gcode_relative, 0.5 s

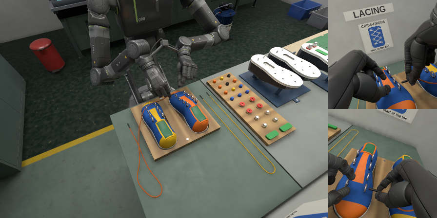R 507 -107 87, 22 29 -93, 97 -16 18, 0, tips 15 38 125, 16 54 126, 6 44 65, -10 41 59, -21 41 53. L 492 -37 105, 57 -52 -64, -74 1 -67, 3, tips 15 -33 125, 16 -60 125, 6 -43 72, -10 -39 63, -21 -39 57. Base. Camera 927 -317 604, -56 24 -80, 45 89 -4

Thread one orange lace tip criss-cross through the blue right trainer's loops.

T1 G91 G1 X4.2 Y8.3 Z-11.7 A9.5 B0.1 C3.3 S0.0
T2 G91 G1 X1.4 Y0.8 Z-0.9 A0.5 B0.1 C-0.1 S3.6
T2 M100 (middle) 0.0 -0.2 2.2
T2 M100 (ring) 0.0 -0.4 2.0
T2 M100 (little) 0.2 0.3 3.5
